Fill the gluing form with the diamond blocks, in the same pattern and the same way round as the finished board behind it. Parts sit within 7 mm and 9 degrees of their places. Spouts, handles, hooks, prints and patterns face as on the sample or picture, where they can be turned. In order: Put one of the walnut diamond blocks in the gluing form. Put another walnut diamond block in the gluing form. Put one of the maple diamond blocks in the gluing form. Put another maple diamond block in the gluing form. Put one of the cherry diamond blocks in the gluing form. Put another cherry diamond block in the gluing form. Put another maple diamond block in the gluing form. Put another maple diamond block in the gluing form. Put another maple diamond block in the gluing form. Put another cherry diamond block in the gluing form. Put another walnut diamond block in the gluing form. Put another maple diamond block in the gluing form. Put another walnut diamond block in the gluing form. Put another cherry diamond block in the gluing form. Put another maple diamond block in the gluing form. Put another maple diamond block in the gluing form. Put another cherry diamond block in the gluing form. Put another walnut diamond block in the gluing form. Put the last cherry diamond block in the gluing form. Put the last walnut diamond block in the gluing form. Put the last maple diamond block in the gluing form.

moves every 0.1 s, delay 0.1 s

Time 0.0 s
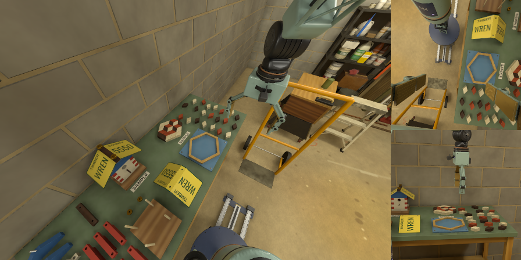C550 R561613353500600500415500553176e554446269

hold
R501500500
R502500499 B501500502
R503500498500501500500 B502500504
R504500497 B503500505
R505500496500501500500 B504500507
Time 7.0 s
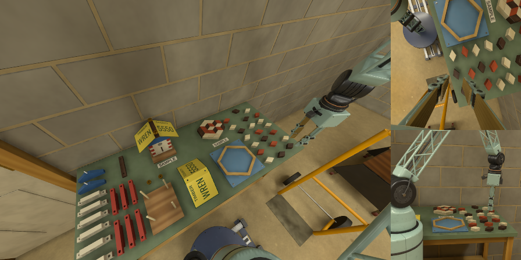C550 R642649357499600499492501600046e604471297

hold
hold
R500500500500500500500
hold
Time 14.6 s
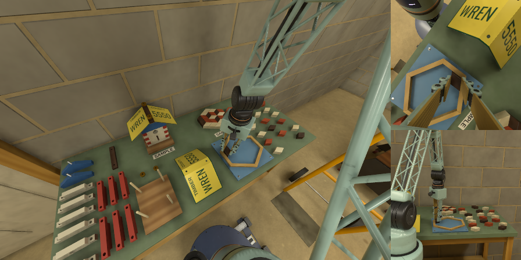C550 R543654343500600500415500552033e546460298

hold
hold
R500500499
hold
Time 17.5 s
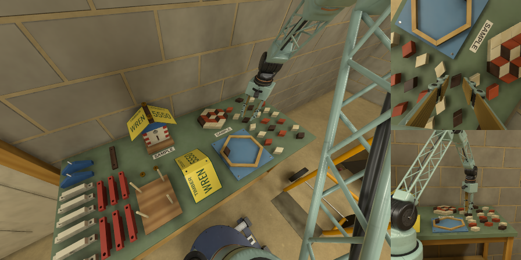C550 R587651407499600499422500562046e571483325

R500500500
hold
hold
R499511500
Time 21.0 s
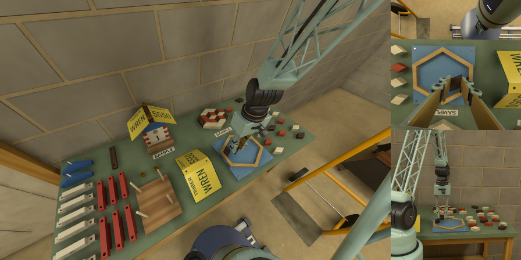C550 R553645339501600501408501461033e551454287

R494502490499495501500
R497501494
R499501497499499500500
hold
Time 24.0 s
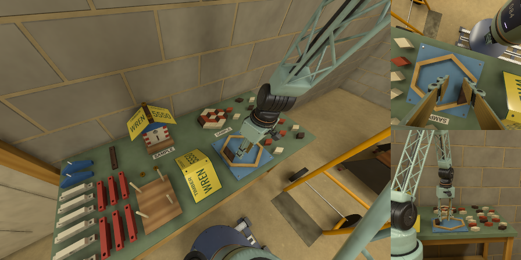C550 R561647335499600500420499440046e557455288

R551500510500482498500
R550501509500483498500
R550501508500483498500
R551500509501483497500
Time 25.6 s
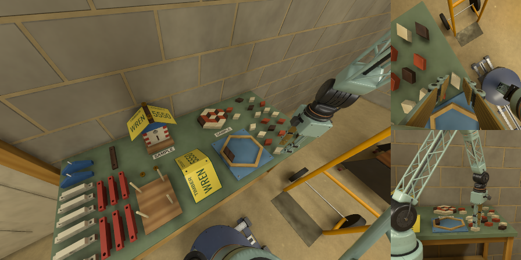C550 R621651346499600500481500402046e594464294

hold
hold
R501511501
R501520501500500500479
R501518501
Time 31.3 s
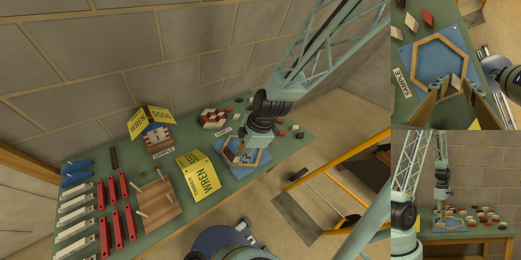C550 R558649331500600500497500400046e555454288

R522498534500496500500
R525500540500496500500
R526500542500495499500
R527500543501495499500
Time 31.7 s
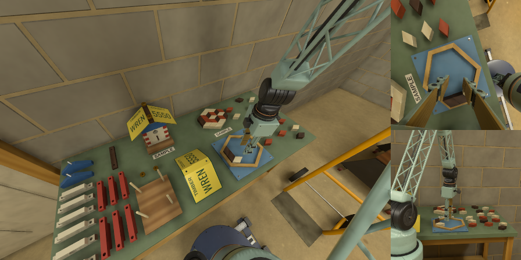C550 R567647345499600499504499400046e561458293

R527501544502495499500
R528501543502495499500
R527501544502495498500
R527501543501495498500
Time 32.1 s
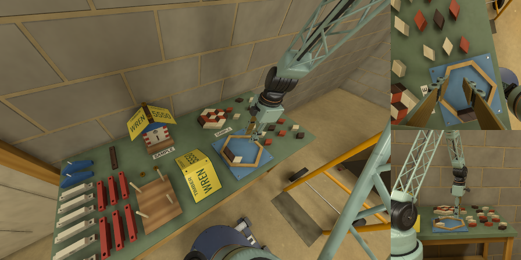C550 R577647362499600499511499401046e568464302

R527501542502495499500
R525503540502495499500
R522505535502496499500
R517506529502497498500
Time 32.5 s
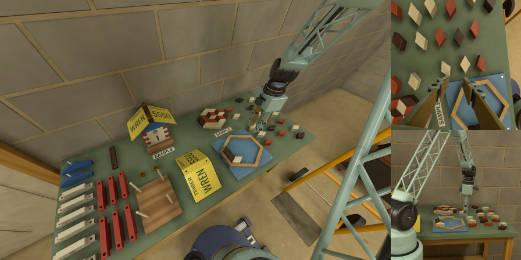C550 R590648382499600498519498402046e574472312

R513506520502498498500
R507505512502498499500
R504504506
R501502503
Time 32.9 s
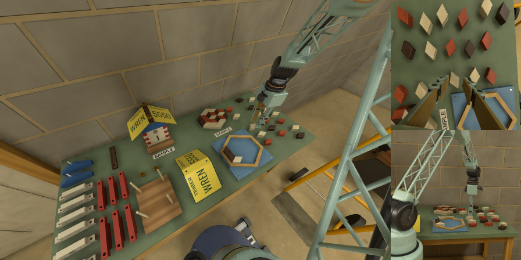C550 R596650392499600498523499403046e577477318

hold
hold
hold
hold
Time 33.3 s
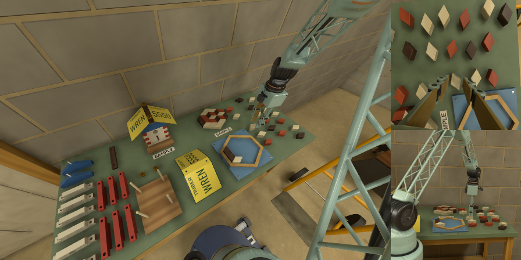C550 R597651393500600500523500403046e577477318

R500511499
R499521499500499500479
R499518500
R500507500
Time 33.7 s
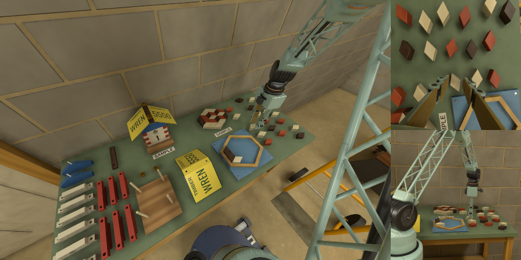C550 R596655392500600500524500403046e578480320

hold
hold
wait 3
R500499500
R500492500
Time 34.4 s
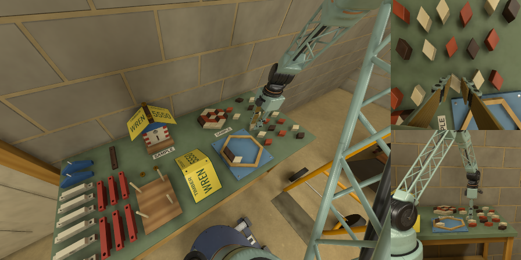C550 R597657393500600500524500403033e578481321

R499483499
R497477495500501500500
R495478488500502500500
R490481478500503500500
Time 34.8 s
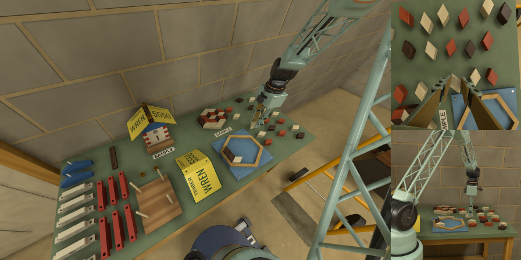C550 R596650391500600500523500403033e577477317

R486487469499504500500
R483492462499504500500
R481496458499505501500
R480498455498506501500
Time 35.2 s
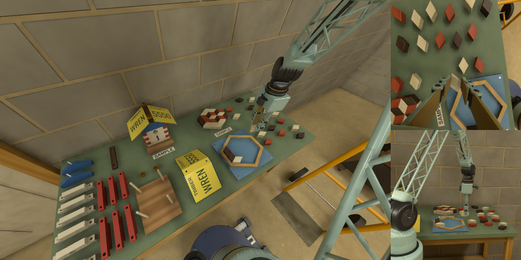C550 R589645377501600502517501402033e573468307

R480499455498506501500
R480500455498505501500
R480500456498505501500
R480500456498505501500
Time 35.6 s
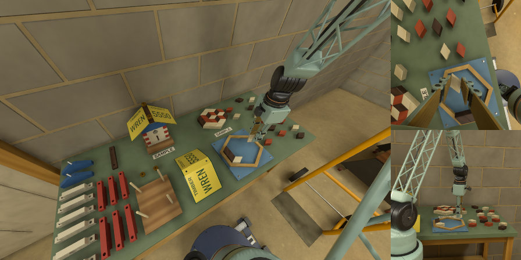C550 R580644357501600502509502400033e568460296

R481500456498505501500
R482501458498505501500
R483502464498505501500
R487502472498504501500
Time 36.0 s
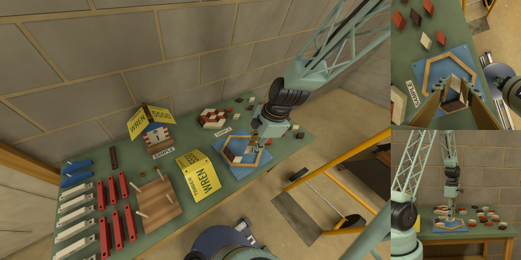C550 R572645339501600502501502400033e563454287

R491502480
R495502488498501501500
R497502494
R499501498
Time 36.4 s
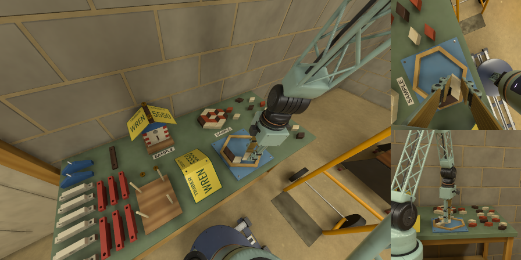C550 R569645331500600501498501400033e561452284

hold
R500500500
hold
hold
R500508500500501500500
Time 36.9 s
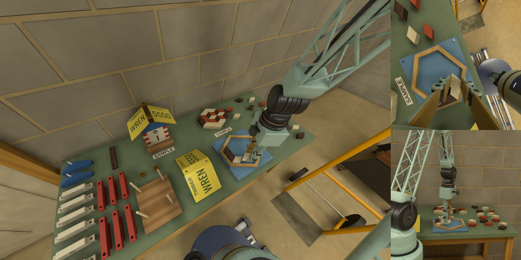C550 R568646330500600500498500400033e561453284

R500515500
R500516500
R499511499
R498510499
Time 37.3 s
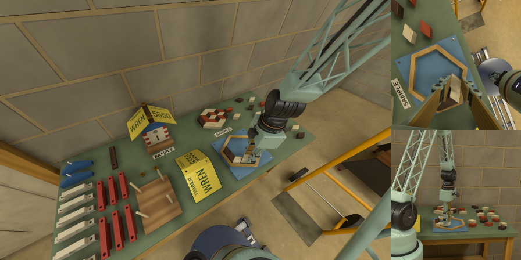C550 R568650330500600500497500400033e562455289

R497509498
R497505498
R498502499500500500513
R499501500
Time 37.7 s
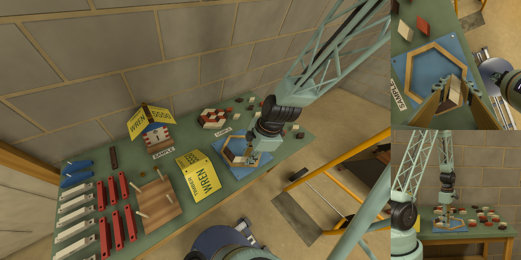C550 R567654330500600500497500400033e562457293

hold
hold
hold
hold
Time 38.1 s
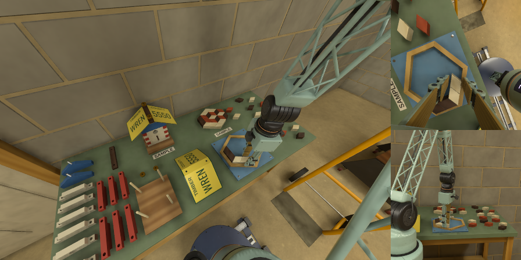C550 R567654330500600500497500400046e562458293

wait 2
R500490500
R501480501
R508482505
R517491512500499500500
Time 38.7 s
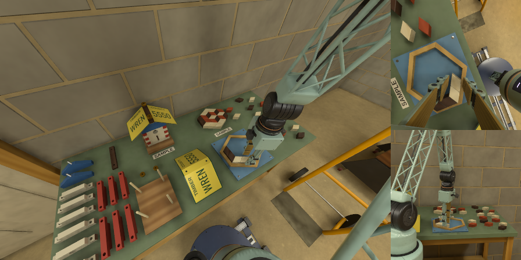C550 R567650330500600500497500400046e561455289

R526497520
R533498525500499500500
R539501530
R541501531500498499500
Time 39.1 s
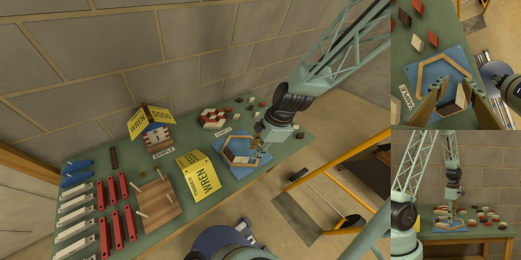C550 R578647338499600500498500400046e567456289

R542501532
R542502531501499498500
R540503529501499498500
R535504526501499498500
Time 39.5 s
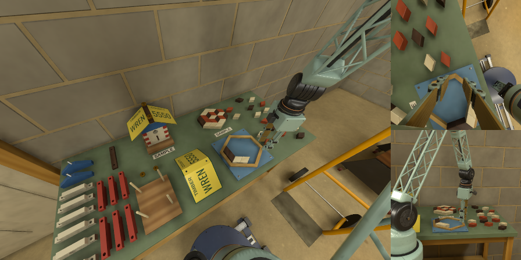C550 R596648351498600499500499400046e578461296

R527506520
R520506515502499498500
R512505509
R506504504
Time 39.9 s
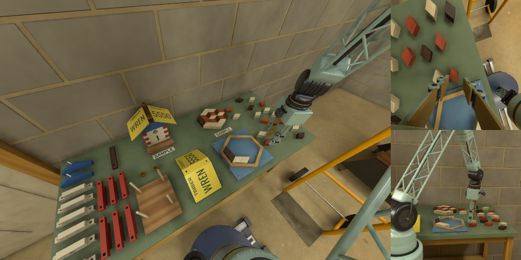C550 R608650360498600499502499400046e585467301

R502502502
hold
hold
hold
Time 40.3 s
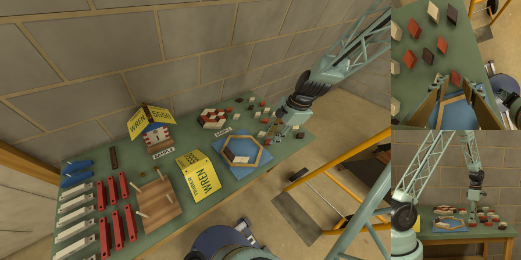C550 R610651362499600500502500400046e586467302

hold
R500511500500499500500
R500521500500499500479
R500518501
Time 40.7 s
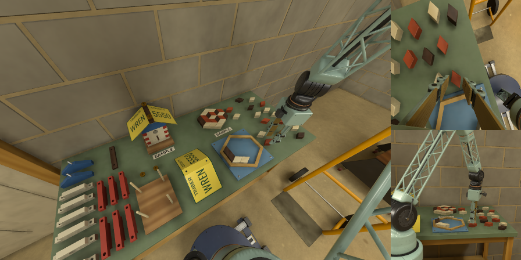C550 R610652362500600500503500400046e586468303

R500507500
R500501500
hold
hold
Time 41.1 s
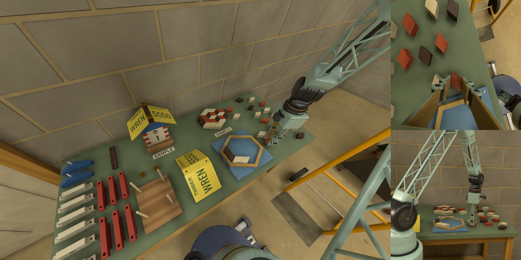C550 R610657362500600500503500400033e588471306

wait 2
R500499499
R500492499
R499483500
R496478499500502500500
R492478497499505500500
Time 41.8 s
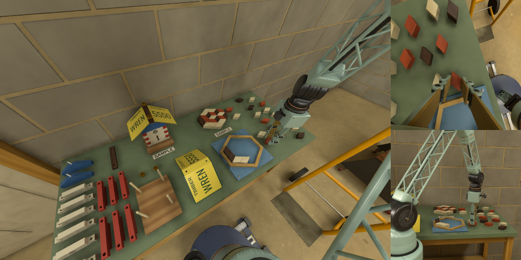C550 R610653362500600501503501400033e586468303

R486481495499508500500
R481487493500511500500
R477493491500514500500
R474496490500517501500
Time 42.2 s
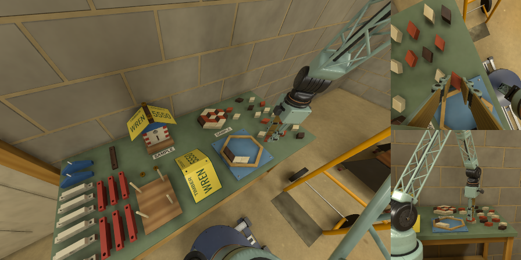C550 R604645360501600501491501400033e581463297

R472498490499517501500
R472499490499517501500
R472500490499517501500
R473500490500517502500
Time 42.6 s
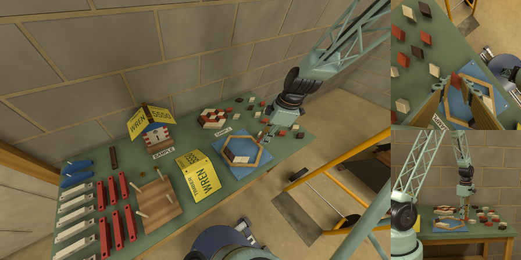C550 R592644355501600500465501406033e573460294

R473500489500517502500
R473500489500517501500
R472500490499517501500
R472500490499517501500
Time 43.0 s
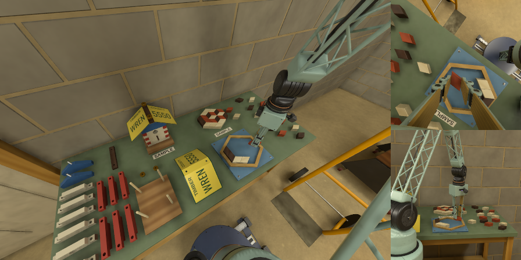C550 R580644350501600501442501418033e567458292

R473500489500517502500
R473500490500517502500
R475501490500515502500
R478502492500513501500
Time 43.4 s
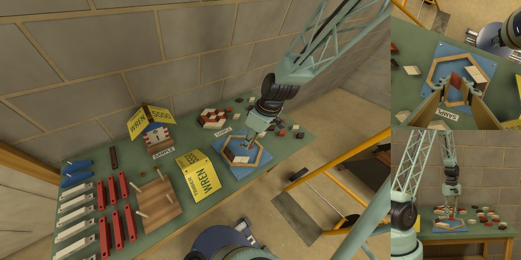C550 R568644346501600501423501436033e560456290

R483502493500511501500
R487502495499508501500
R492502498499505501500
R496501499
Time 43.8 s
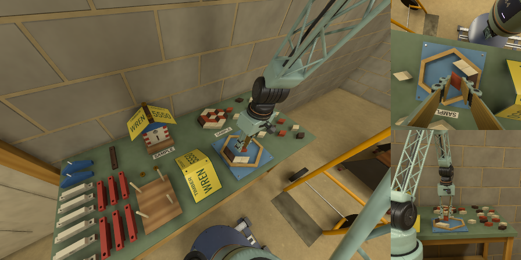C550 R560645343501600501413501450033e555455290

R499500499500501501500
hold
R500500500
hold
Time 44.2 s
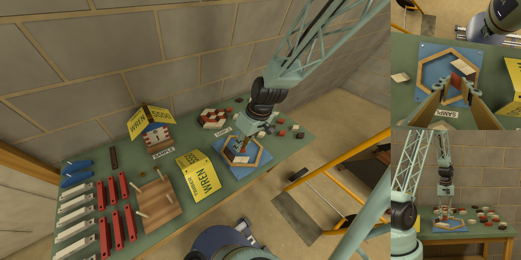C550 R559645343500600500412500453033e555455290

hold
R500508500
R500516500
R500519501
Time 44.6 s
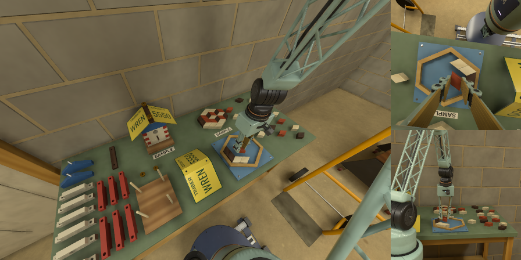C550 R559648343500600500412500453033e555456291

R500516500
R500511500
R500506499500500500510
R500502499500500500507
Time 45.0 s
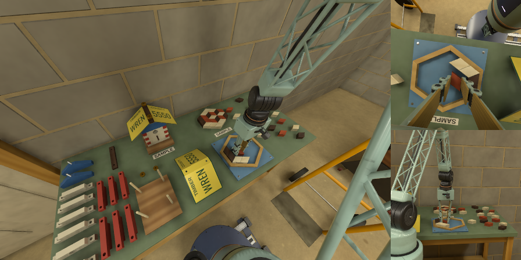C550 R559654343500600500412500453033e556460298

hold
hold
R500499500
R500492500
